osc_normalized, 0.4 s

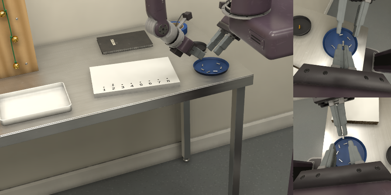R 393 111 83, -10 76 -64, 99 13 0, 34. L 392 169 74, 11 -73 -67, -99 -14 -1, 4. Camera -1006 836 855, 81 -27 -52, -34 -94 -6

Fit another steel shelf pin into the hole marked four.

[-0.080, 0.088, -0.161, -0.018, 0.002, 0.055, 0.27, -0.019, 0.325, 0.033, 0.410, 0.014, 0.050, 0.90]
